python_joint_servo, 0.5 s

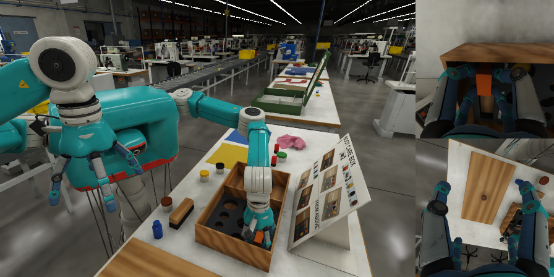R joints 99 44 -53 84 103 -116 -24, 461 -147 370, 0 0 -100, 0 100 0, 126, tips 0 -73 123, 72 0 123, 0 72 123, -72 0 123. L joints 78 41 -77 74 -99 79 -59, 567 212 63, 9 6 -99, -31 -95 -8, 30, tips 0 22 122, 23 0 122, 0 -22 122, -23 0 122. Torso joints 445. Base. Camera 841 -176 616, -73 53 -43, 59 81 -1
right.servo_j([1.731, 0.766, -0.923, 1.459, 1.799, -2.017, -0.415])
right.gripper.move(0.126)
right.move_thumb(0.000, -0.073, 0.123)
right.move_index(0.072, 0.000, 0.123)
right.move_middle(0.000, 0.072, 0.123)
right.move_ring(-0.072, 0.000, 0.123)
left.servo_j([1.355, 0.721, -1.349, 1.296, -1.722, 1.385, -1.030])
left.gripper.move(0.030)
left.move_thumb(0.000, 0.022, 0.122)
left.move_index(0.023, 0.000, 0.122)
left.move_middle(0.000, -0.022, 0.122)
left.move_ring(-0.023, 0.000, 0.122)
torso.move(0.445)
base.move(0.000, 0.000, 0.000)

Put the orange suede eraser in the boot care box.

left.servo_j([1.349, 0.717, -1.352, 1.291, -1.727, 1.378, -1.032])
left.gripper.move(0.016)
left.move_thumb(0.000, 0.009, 0.116)
left.move_index(0.006, 0.002, 0.115)
left.move_middle(-0.001, -0.006, 0.115)
left.move_ring(-0.005, 0.002, 0.114)
